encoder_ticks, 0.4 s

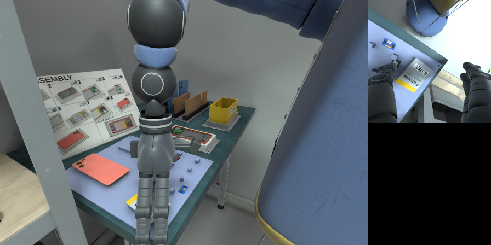R joints 111 -10 -105 128 -56 5 94, 329 239 44, -8 9 -99, -68 72 12, 152, tips 0 -92 177, 15 90 178, -15 90 178. Torso joints 694. Camera 96 413 366, 63 -67 -39, -73 -68 1
3313,1931,851,3501,1414,2102,3114,152,0,-92,177,15,90,178,-15,90,178,694

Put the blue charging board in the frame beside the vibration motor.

3302,1926,839,3499,1416,2087,3111,152,0,-92,177,15,90,179,-15,90,178,694
